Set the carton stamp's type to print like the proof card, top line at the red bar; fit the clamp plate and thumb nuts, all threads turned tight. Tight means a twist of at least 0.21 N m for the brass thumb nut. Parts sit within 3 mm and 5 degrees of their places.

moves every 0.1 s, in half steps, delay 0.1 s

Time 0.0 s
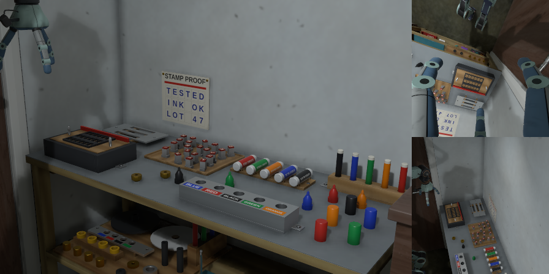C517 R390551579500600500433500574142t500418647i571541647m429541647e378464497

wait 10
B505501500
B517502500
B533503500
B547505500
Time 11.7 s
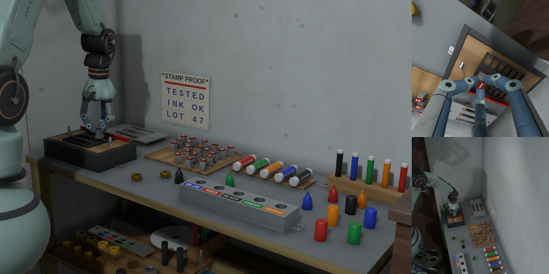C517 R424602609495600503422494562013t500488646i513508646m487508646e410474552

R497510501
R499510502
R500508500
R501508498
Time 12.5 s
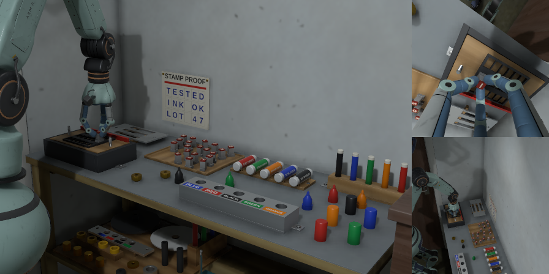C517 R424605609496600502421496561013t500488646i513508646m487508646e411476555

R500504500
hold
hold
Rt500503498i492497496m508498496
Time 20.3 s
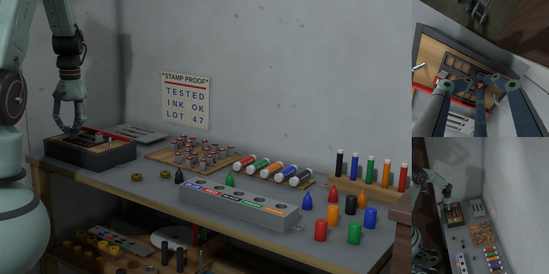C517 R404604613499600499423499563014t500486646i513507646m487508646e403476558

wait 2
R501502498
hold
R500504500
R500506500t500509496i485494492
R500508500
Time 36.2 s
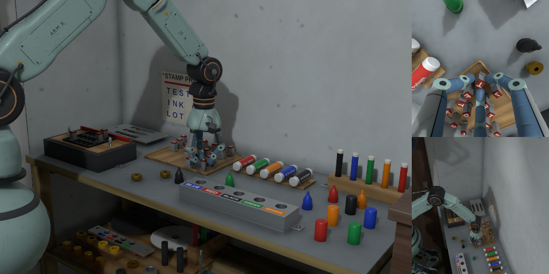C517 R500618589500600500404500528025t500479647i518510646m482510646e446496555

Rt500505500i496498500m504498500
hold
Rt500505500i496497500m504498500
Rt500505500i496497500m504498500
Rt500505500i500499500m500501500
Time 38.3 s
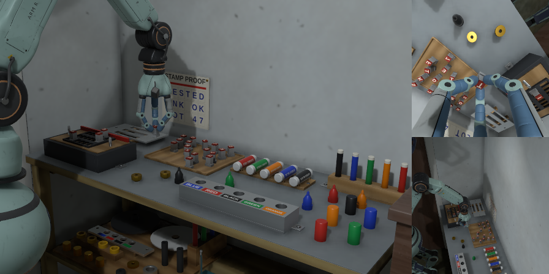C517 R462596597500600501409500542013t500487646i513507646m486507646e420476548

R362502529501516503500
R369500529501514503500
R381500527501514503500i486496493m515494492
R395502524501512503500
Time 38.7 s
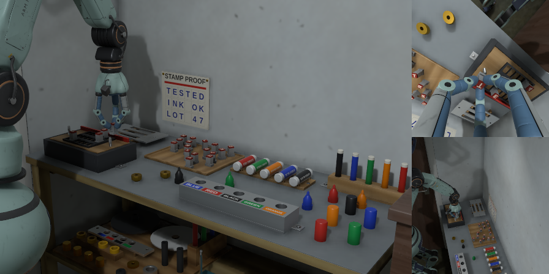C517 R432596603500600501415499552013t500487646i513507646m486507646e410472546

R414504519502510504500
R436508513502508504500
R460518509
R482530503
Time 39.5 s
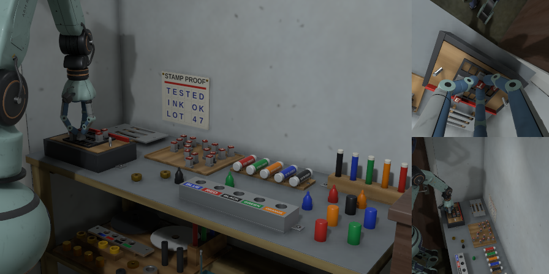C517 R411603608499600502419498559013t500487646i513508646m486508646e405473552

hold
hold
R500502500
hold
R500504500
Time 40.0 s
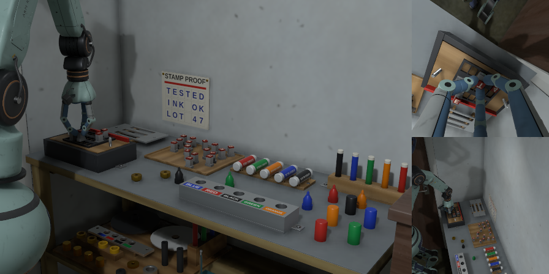C517 R411604608499600502419498559013t500487646i513508646m486508646e405473552

R500506500
R500506500
R500506500
R501508498
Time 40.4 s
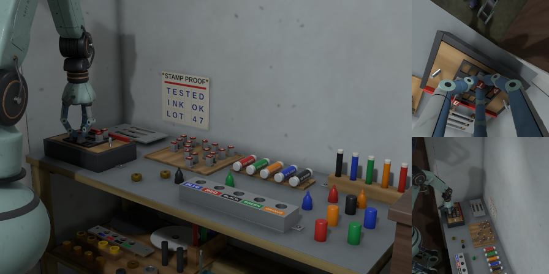C517 R411605608499600502419498559013t500487646i513507646m486508646e406474553

R500508500t500507497i485496493
hold
hold
hold
hold
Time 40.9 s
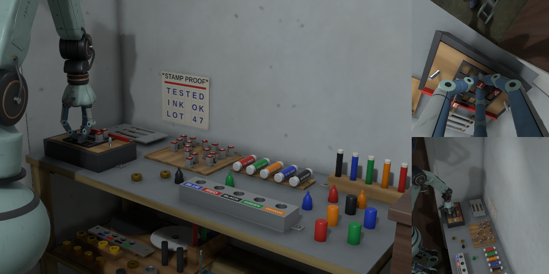C517 R411606608499600502419498559013t500487646i513508646m486508646e406474554

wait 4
Rt500503498i491498496m509497496
Rt500501500i499500500m501500500
Rt500498500i502501500m498501500
Rt500496500i503502500m497502500
Rt500496500i503502500m497502500
Rt500497500
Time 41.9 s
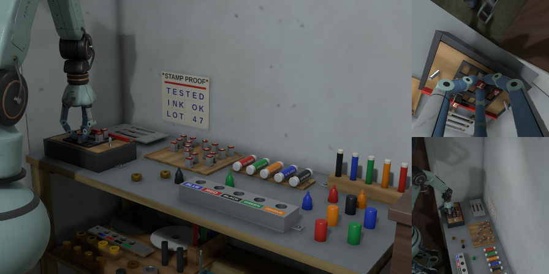C517 R411606608499600502419498559019t500484646i515509646m484509646e406474554

Rt500497500m499500500
Rt500497500i501501500
hold
Rt500498501m500501500
R500496500i501500500
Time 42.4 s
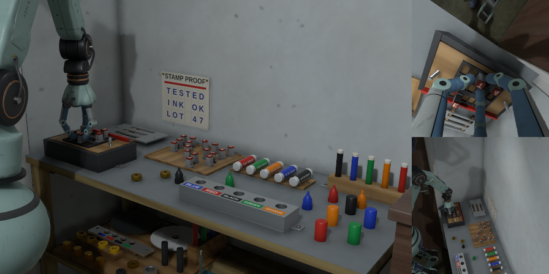C517 R411606608499600502419498559025t500480646i517510646m482510646e406474554

R500486500
R503478499
R504474500
R513478501
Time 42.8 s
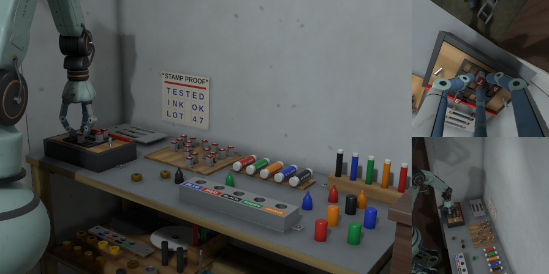C517 R412602607499600502420497559026t500479647i518510646m482511646e405473552

R533488503501504498500
R555496505501510498500
R579500508501514498500
R599500510504516498500
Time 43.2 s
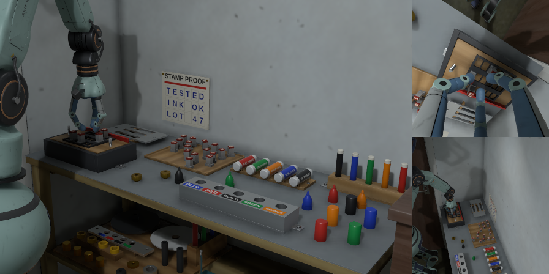C517 R420600608499600503422498563026t500479647i518510646m482511646e407473550

R617500511504520498500
R630500512504522498500
R640502515503524495500
R645502514503524495500
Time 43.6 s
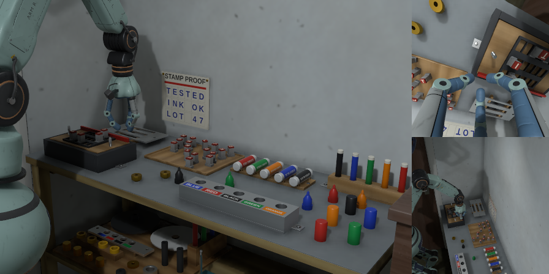C517 R447600611501600506433496574026t500479647i518510646m482511646e415476553

R652500514506526494500
R651500515506526494500
R649502516505524496500
R645502514507524497500
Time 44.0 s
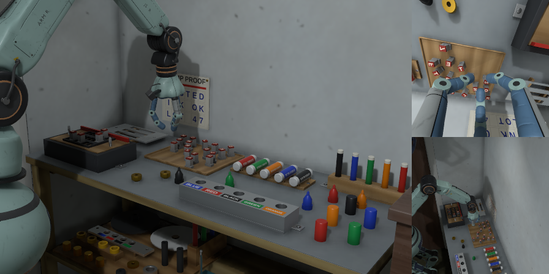C517 R479600614505600508448495585026t500479647i518510646m482511646e428484557

R635502512507524497500
R621502511505522496500
R607506512505518496500
R584520511505514496500
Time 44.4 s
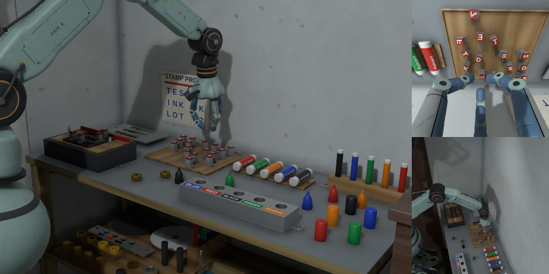C517 R507600617507599511463493592026t500479647i518510646m482511646e442497561

R563542507504510498500
R541552506501506498500
R519548504501504498500
R504532500
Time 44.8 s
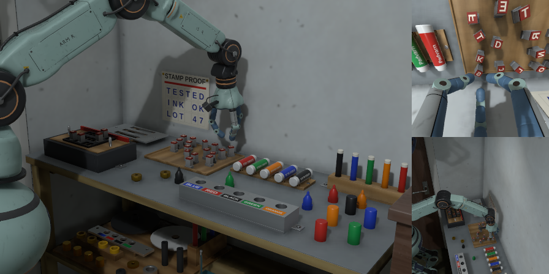C517 R520609619509599512468492595026t500479647i518510646m482511646e451509563

R500516500
hold
hold
hold
R500512500
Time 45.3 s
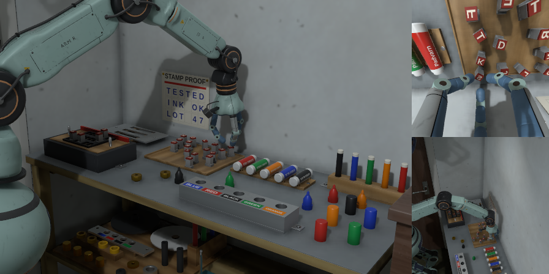C517 R520612619509599512469491595026t500479647i518510646m482511646e452511564

R503524499500498500500
R503528499
R502522501
R500514500
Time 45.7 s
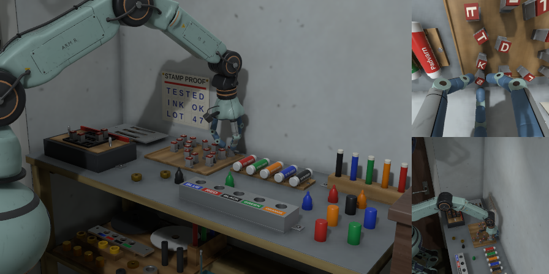C517 R520616619509599512468491594026t500479647i518510646m482511646e453513565

R500508500
hold
R500502500
Rt500506500i496498500m504497500
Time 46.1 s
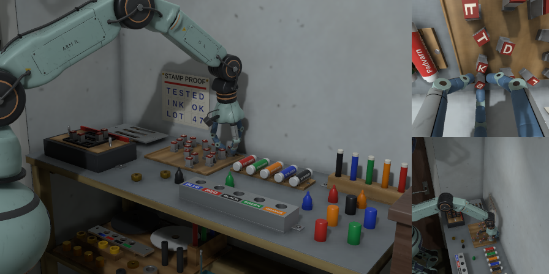C517 R520618619509599512468491594026t500479647i518510646m482511646e454514565

hold
Rt500506500i496498500m504497500
Rt500506500i496498500m504497500
Rt500501499i499499499m501499499
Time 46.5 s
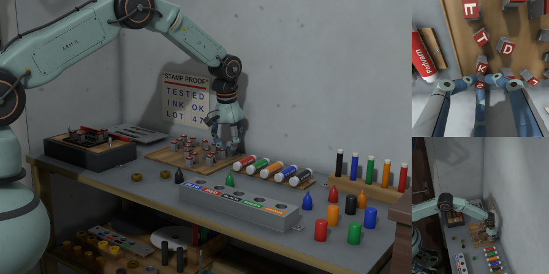C517 R520618619509599512468491594017t500485647i515509647m485509647e454514565

Rt500505497i494496496m506497496
Rt500508495i489493493m511494493
Rt500511495i486492493m514493493
Rm512494494
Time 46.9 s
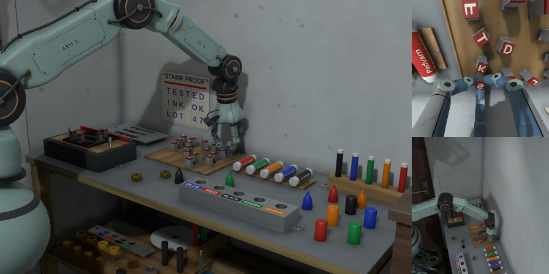C517 R520618619509599512468491594014t500486646i514508646m487507645e454514565

Ri486493493
Rm512494494
hold
hold
R488474500500508500500
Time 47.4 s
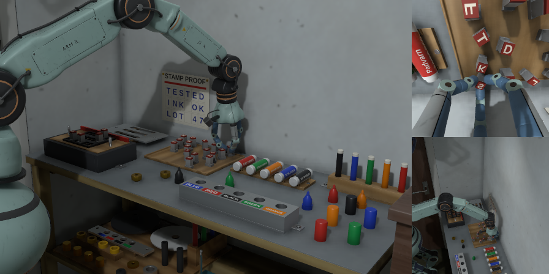C517 R520618619509599512468491594013t500487646i514508646m487507646e454514565

R474444501501520503500
R455418501501534505500
R437410504500548507500
R418426505499562509500
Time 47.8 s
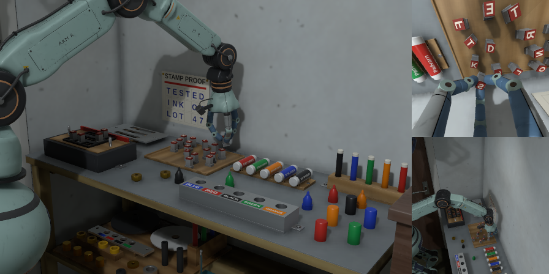C517 R515608619509599512482490598013t500487646i514508646m487507646e449506563

R404458506499572509500
R389482506499584509500
R378494506499594509500
R373498506499598509500
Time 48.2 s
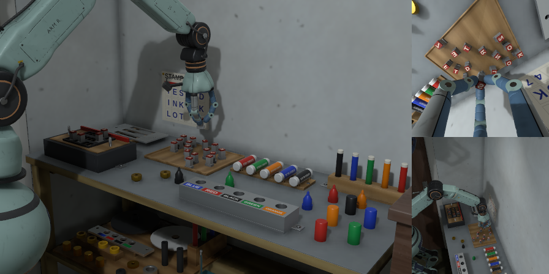C517 R494597620509599507536490593013t500487646i514508646m487507646e436492561

R368500508499602509500m513495493
R364500505499604506500
R366500506499604506500
R369500509498602503500
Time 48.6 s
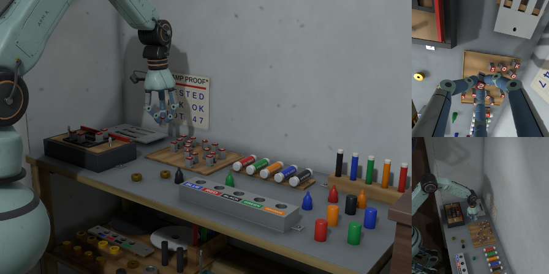C517 R466597621507600501590493544013t500487646i514508646m487508646e423484561

R377500508496596502500
R388500505497588501500
R397500504498580499500
R412500504498570499500
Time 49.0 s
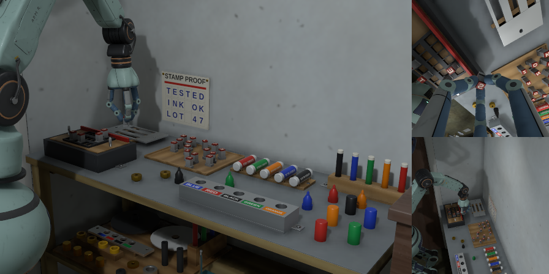C517 R439597622505600495597494475013t500487646i514508646m487508645e414480561

R432500504497554501500
R454502503499538502500
R474508501500522500500
R488520500500510500500
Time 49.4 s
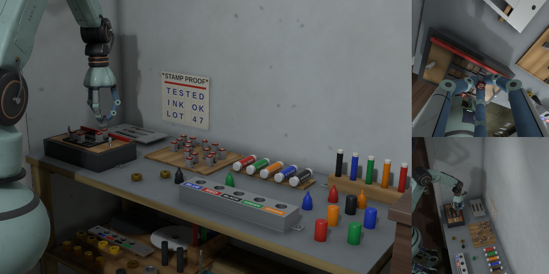C517 R423597622503600492578493438013t500487646i514508646m487508645e408479562

R496530500
R500530500t500508496i485493492m513495494
R500524500
R500514500
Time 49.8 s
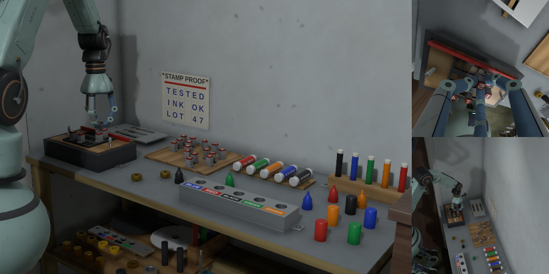C517 R422602622503600492575492434013t500487646i514508646m487508646e409481565

hold
hold
hold
hold
R503500499497502501500
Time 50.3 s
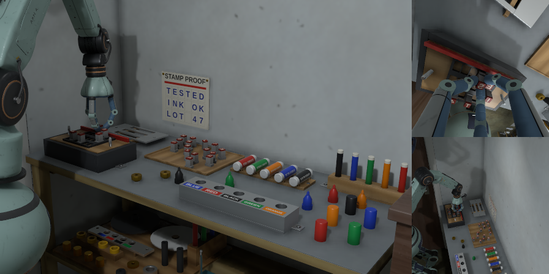C517 R422604622503600492575493435013t500487646i514508646m487508646e409482566

R504500498
R503502499
R500504500
R500506500
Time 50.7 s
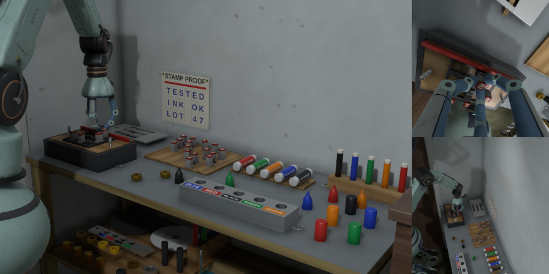C517 R422604622502600491575492434013t500487646i514508646m487508646e409482566

R500508500
R500508500
R500506500
hold
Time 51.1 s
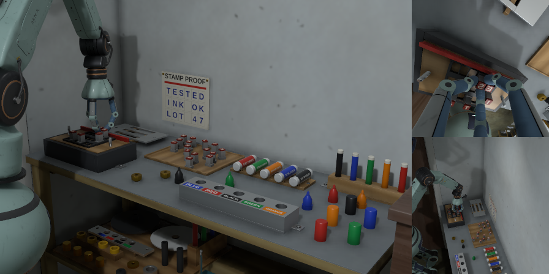C517 R422606622502600491575492434013t500487646i514508646m487508646e409483567

hold
Ri485492491m513496494
hold
Rt500504498i492496496m507498497
Rt500501500i500500501m500499500
Rt500498500i502501500m498501500
Rt500496500i503502500m497502500
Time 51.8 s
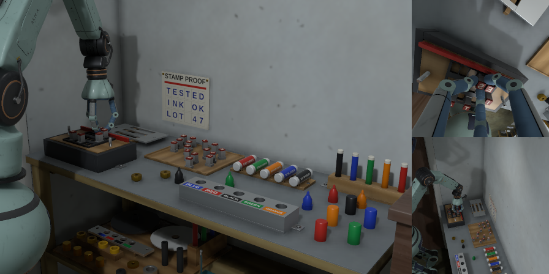C517 R422606622502600491575492434015t500487646i515509646m487508646e409483567

Rt500496499i503502499m497502499
Rt500497500m498502500
Rt500497500i501500500m499501500
Rt500497501m499500501
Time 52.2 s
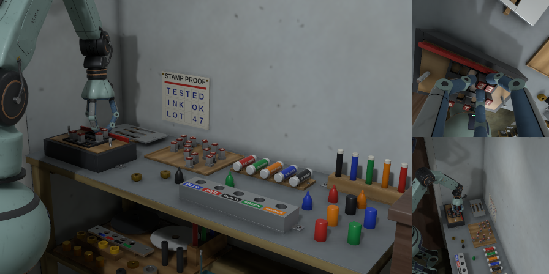C517 R422606622502600491575492434023t500482646i518511646m483510646e409483567

Rm499500501
hold
R500494500t500499500
R500486500
R500476500
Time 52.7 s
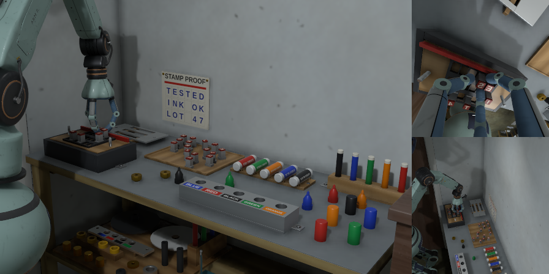C517 R422605622502600491575492434025t500479647i518510646m482510647e409483567

R500472500
R514476497500504500500
R535488493500508500500
R563496488503516499500
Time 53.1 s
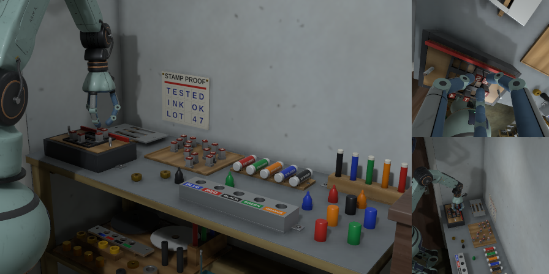C517 R424600622502600491573492432025t500479647i518510646m482510647e409481564

R589500483505524499500
R611500478505530499500
R625500474505532499500
R632500474505534499500
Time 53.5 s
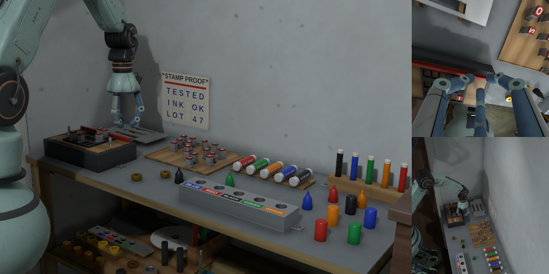C517 R445600618501600494559495420025t500479647i518510646m482510647e416481561

R635500473505536499500
R632504474505536499500
R623508477505532499500
R600524480503526499500
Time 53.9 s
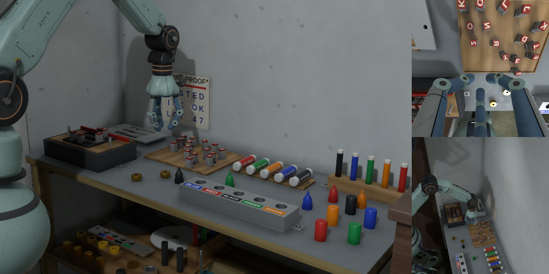C517 R473600612500600498536499407025t500479647i518510646m482510647e428485560

R575546484503520499500
R546554490501512498500
R521548496501506498500
R504534500
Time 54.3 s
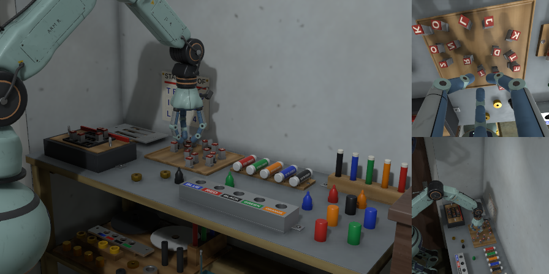C517 R488610609499600500524500403025t500479647i518510646m482510647e438494561

hold
hold
R500500500
R500500500
R500506500
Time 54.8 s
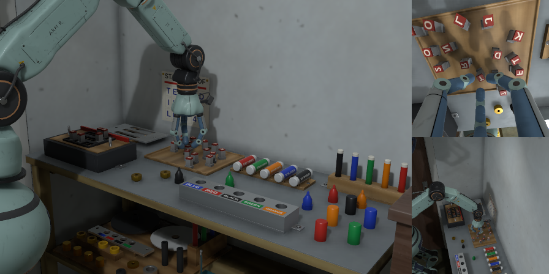C517 R488613609500600500523500403025t500479647i518510646m482510647e439496563

R502514501
R503522499
R503522499
R500518500
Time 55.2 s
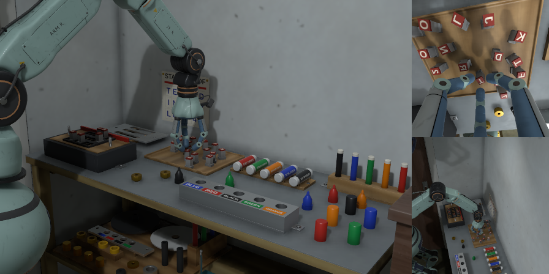C517 R488615609500600500524500403025t500479647i518510646m482510647e440497563

R500510500
R500504500
hold
Rt500505500i496498500m504497500
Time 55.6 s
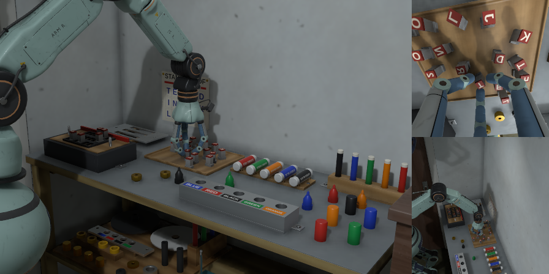C517 R488618609500600500524500403025t500479647i518510646m482510647e441499564

hold
Rt500505500i496498500m505497500
Rt500501500i496498500m503499500
Ri496498500m500500499
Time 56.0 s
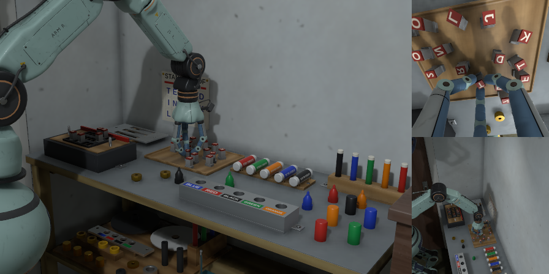C517 R488618609500600500524500403017t500483647i514508646m485509647e441499564

Ri496498500
Rt500502499i499500500m503498499
Rt500507497i495497497m509495496
Rt500509496i492495495m513492494
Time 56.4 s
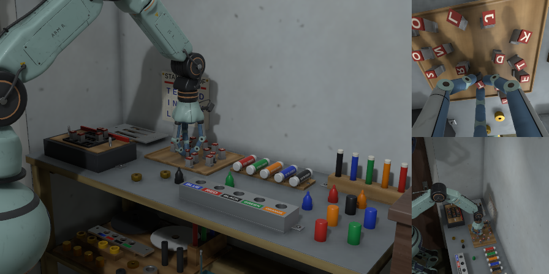C517 R488618609500600500524500403016t500483647i512507647m485509647e441498564

hold
Rm510493495
hold
hold
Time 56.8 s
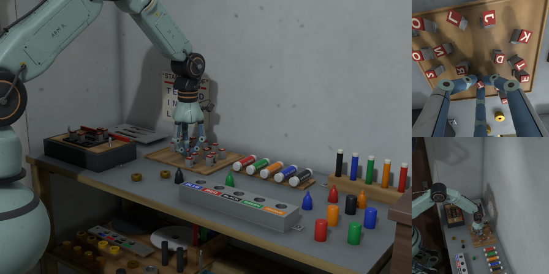C517 R488618609500600500524500403013t500484646i511506646m487508647e441499564

R495474501500494500500
R486446503500484500500
R474420505498472499500
R463410508498460499500
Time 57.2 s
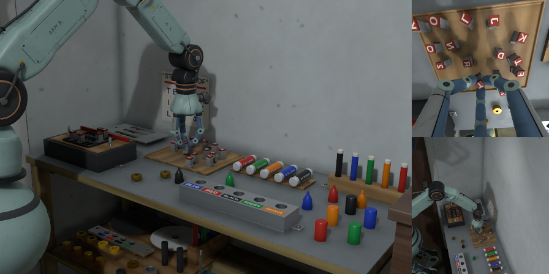C517 R486610610500600500531500405013t500484646i511506646m487508647e439495562

R452426511498446499500t500509496i491496495m510492494
R441454514498436499500t500510496i490495495m511491494
R434480517497426501500t500511495i489495494m513490493
R429494518497420501500i489494493m513490492
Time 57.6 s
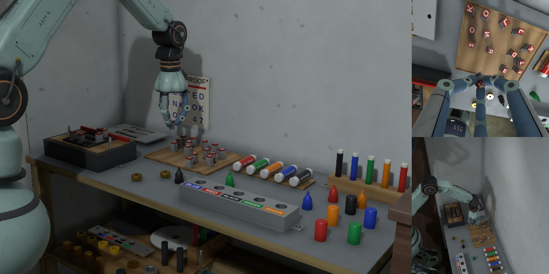C517 R475596612502600499568498427013t500485646i511506646m487508647e429485558

R423500517497414501500
R417500518496406500500
R414500519496404500500i490494494
R413500521495404501500
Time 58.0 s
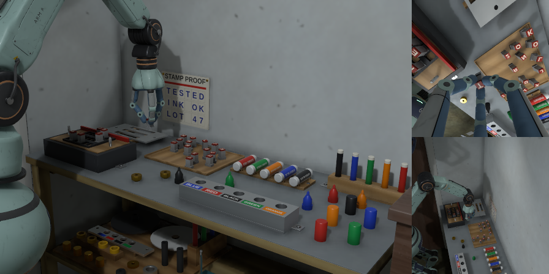C517 R458596616503600498599496486012t500485646i510506645m487508647e422482558

R416500520495406501500
R417500518495406501500
R419500519495408501500
R424500518495416501500
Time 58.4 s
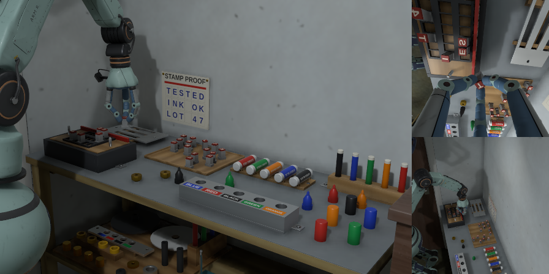C517 R439596620505600497584497554012t500485646i510506645m487508647e414479559

R430500516493422503500
R438500514493430503500
R446500512496440502500
R457500509496452502500
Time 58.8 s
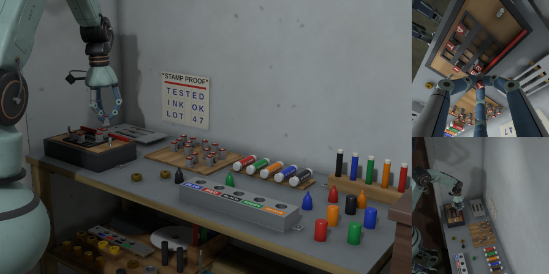C517 R425596624507600496541501591012t500485646i510506645m487508647e409479561

R468502507497464501500t500508496i494497497m509491494
R479508504499478502500
R489518503499488502500
R497528501m509492495
